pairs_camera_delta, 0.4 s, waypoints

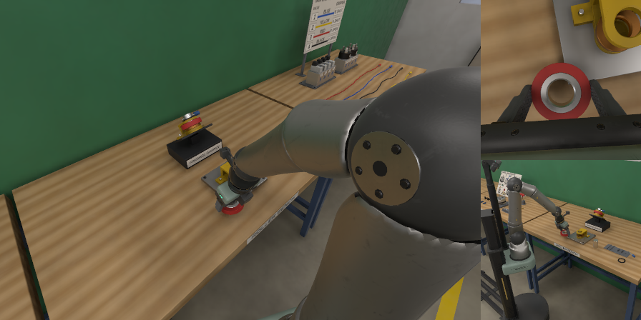R -28 121 670, -23 51 83, 78 -42 47, 78. Base. Head -15 42. Camera 593, 0 -74 -67

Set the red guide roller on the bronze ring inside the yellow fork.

position x=+77 y=-39 z=+40 rotation rx=+0.1 ry=-4.1 rz=-3.8 grip=-10 | base forward=+0 left=+0 turn_left=+0.0
